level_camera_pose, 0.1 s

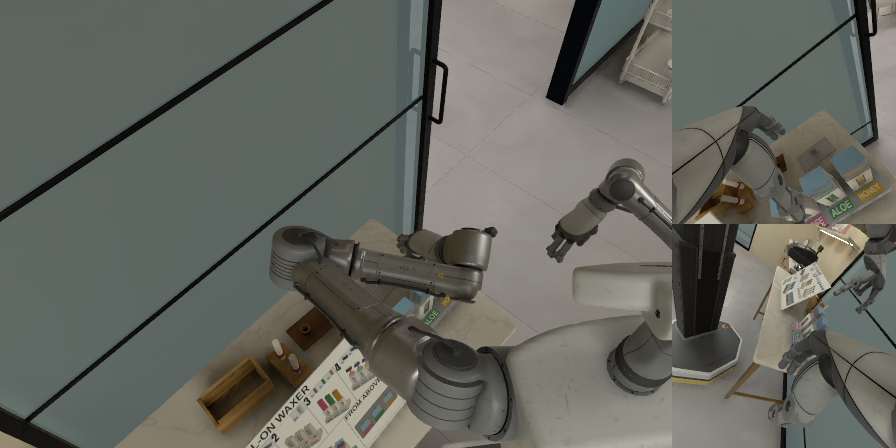R 497 1228 745, 3 100 2, -89 3 -45, 57, tips 13 14 134, 26 87 136, 7 87 135, -11 43 71. L 122 1139 673, -2 100 3, 71 3 -71, 104, tips 9 10 133, 26 -112 135, 7 -112 135, -11 -44 71. Base. Camera 1438, -7 82 57, 100 8 0
R624807436503600502411503455057t500500500i500500500m500500500r500500500 L531785418498600503571503429104t500500500i500500500m500500500r500500500 B500500500

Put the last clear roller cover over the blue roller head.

done
